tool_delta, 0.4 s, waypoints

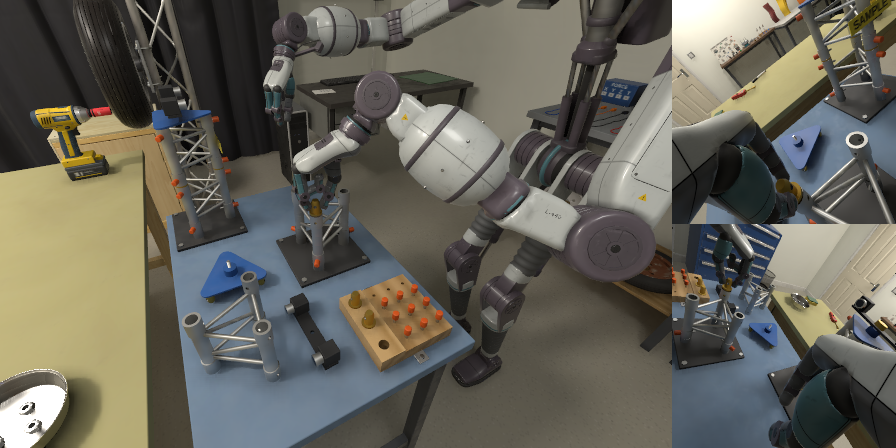R -167 309 974, 0 100 0, -41 0 -91, 11, tips 21 36 154, 23 80 154, 9 54 93. L -47 371 581, -4 100 0, 96 4 27, 4, tips 22 -42 153, 24 -76 154, 9 -55 79. Base. Camera 1283, 0 60 80, 100 1 0

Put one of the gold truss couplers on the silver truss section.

R500501500500500500499t500500500i500500500m500500500 L500501505500500500498t500500500i500500500m500500500 B500500500
